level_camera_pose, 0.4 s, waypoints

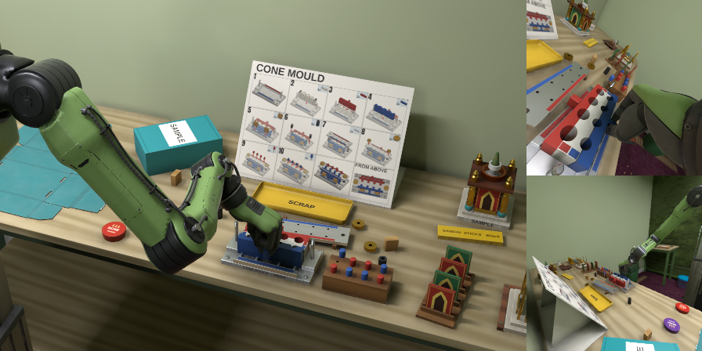R 15 1119 1315, 7 100 -6, 95 -8 -29, 0, tips 17 37 124, 16 57 126, 6 45 63, -10 42 56. Base. Camera 1180, 0 57 82, 100 -1 0
R504780579507600494595492471000t500500500i500500500m500500500r500500500 B500500500

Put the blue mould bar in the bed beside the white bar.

R504781580507600494595492471000t502516493i503483493r500499501
